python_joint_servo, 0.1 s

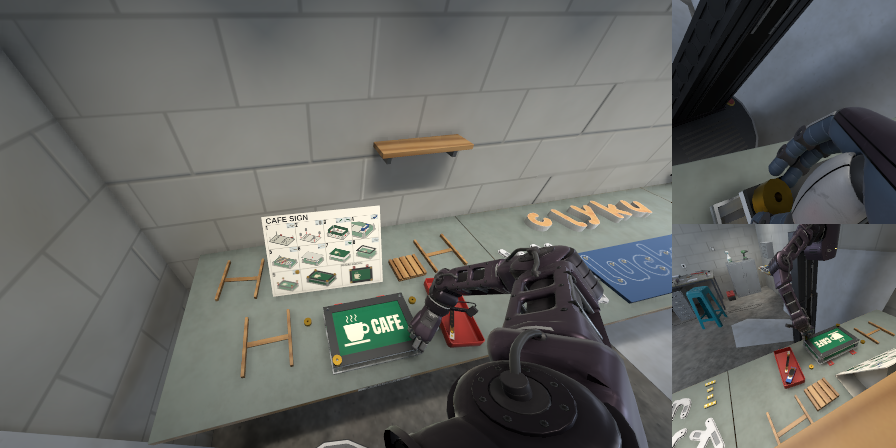R joints 47 71 -105 71 -42 56 37, 255 -391 897, 1 0 -100, -35 94 0, 27, tips 13 19 104, 20 59 105, 5 59 106, -8 34 56, -18 33 50. Torso joints 878. Base. Head -28 42. Camera 125 -43 1606, 66 -34 -67, -47 -89 0
arm.servo_j([0.816, 1.234, -1.838, 1.239, -0.733, 0.972, 0.641])
arm.gripper.move(0.027)
arm.move_thumb(0.013, 0.019, 0.104)
arm.move_index(0.020, 0.059, 0.105)
arm.move_middle(0.005, 0.059, 0.106)
arm.move_ring(-0.008, 0.034, 0.056)
arm.move_little(-0.018, 0.033, 0.050)
torso.move(0.878)
base.move(0.000, 0.000, 0.000)
head.move(-0.484, 0.732)

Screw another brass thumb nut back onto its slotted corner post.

arm.servo_j([0.914, 1.141, -1.893, 1.240, -1.051, 1.148, 0.472])
arm.gripper.move(0.028)
arm.move_ring(-0.008, 0.034, 0.055)
arm.move_little(-0.017, 0.033, 0.050)
